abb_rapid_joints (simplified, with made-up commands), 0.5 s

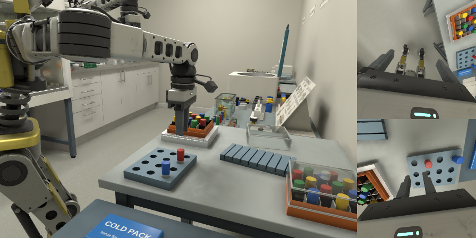R joints 104 80 -110 105 -89 83 -104, 389 -408 108, 0 0 -100, -78 -63 0, 32. L joints 119 17 -89 88 117 -100 73, 402 26 326, 0 0 -100, 0 -100 0, 110. Torso joints 434. Base. Camera 25 -983 337, 50 82 -28, 86 -51 3
T_ROB_R: MoveAbsJ [104.1,79.9,-109.8,105.5,-89.2,83.3,-103.7], v10, fine, tool0;
T_ROB_R: g_MoveTo 31.6;
T_ROB_L: MoveAbsJ [118.7,17.4,-89.4,88.2,117.4,-99.6,73.3], v10, fine, tool0;
T_ROB_L: g_MoveTo 110.0;
Set_torso [434.1];
Set_base [0.0,0.0,0.0];

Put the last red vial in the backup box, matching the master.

T_ROB_R: MoveAbsJ [101.5,86.0,-110.7,105.6,-91.7,80.6,-108.8], v100, fine, tool0;
Set_base [0.2,0.0,0.0];
